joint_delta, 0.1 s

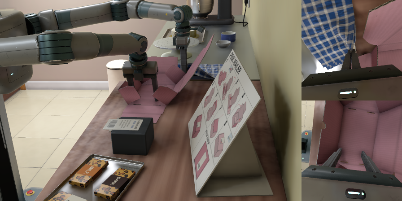R joints 100 19 -106 87 -71 60 -28, 650 23 18, 0 33 -94, 100 0 0, 79. L joints 96 30 -98 58 -82 88 -152, 771 298 39, 0 -1 -100, 0 -100 1, 4. Torso joints 651. Base. Camera 1027 -1434 619, -22 90 -38, 98 21 -6

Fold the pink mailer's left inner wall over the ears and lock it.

R491498493498492495500500 L501485498478498506489496 T499 B500500500
